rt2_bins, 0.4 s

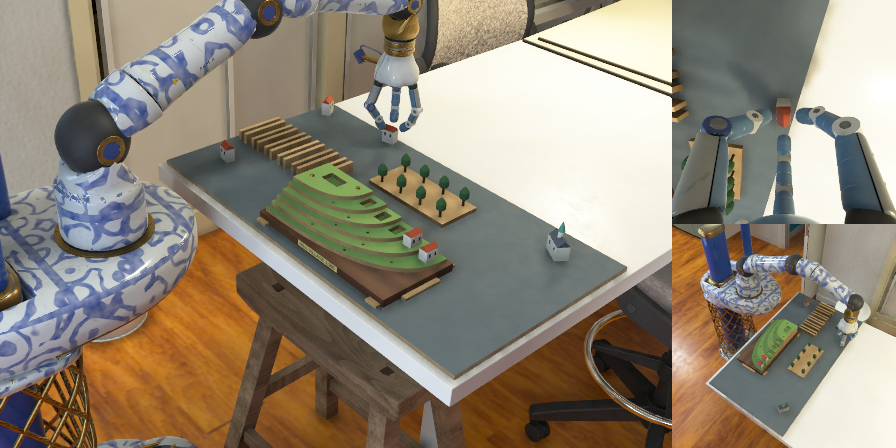R 692 -15 57, 0 -1 -100, 95 -30 0, 33, tips 0 -25 146, 21 12 147, -21 12 147. Base. Camera -448 -1133 864, 55 62 -55, 76 -65 4

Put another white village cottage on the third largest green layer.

0 128 128 117 128 128 128 193 128 128 128 128 128 128 128 128 128 128 128 128
